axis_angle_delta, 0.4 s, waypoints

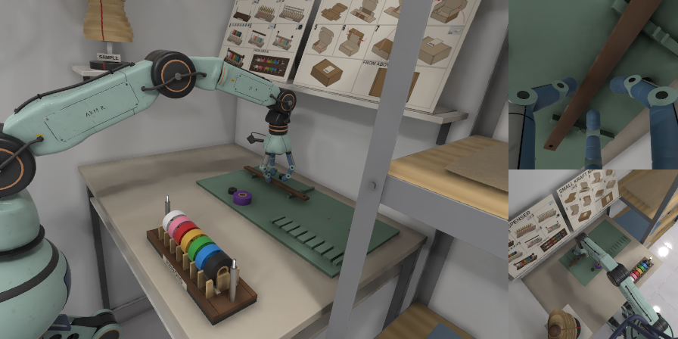R 658 -44 50, 7 0 -100, 100 3 7, 44, tips 0 -30 147, 26 15 146, -26 15 147. Base. Camera -11 -727 450, 60 71 -37, 78 -62 8

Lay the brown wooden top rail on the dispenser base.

position: 0.0 -0.1 0.2; rotation: 0.00 1.00 0.00 1.5; gripper: 4.4; thumb: 0.0 0.1 0.0; index: 0.0 0.0 0.1; middle: 0.0 0.0 0.0
base: 0.0 0.0 0.0
